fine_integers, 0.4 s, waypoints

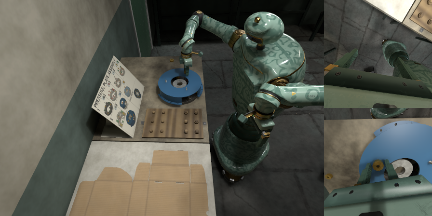R 423 -228 88, 0 0 -100, 1 100 0, 38. L 284 378 221, 0 0 -100, 0 -100 0, 110. Base. Camera 661 785 925, -3 -66 -75, -99 14 -8
42293,-22763,8831,113,31389,-13,3828,28420,37833,22061,-31414,-15,-8,11000,0,0,0

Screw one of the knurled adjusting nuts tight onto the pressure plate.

42287,-22812,8856,30,31396,-11,28,28420,37827,22060,-31414,-15,-13,11000,2,7,4
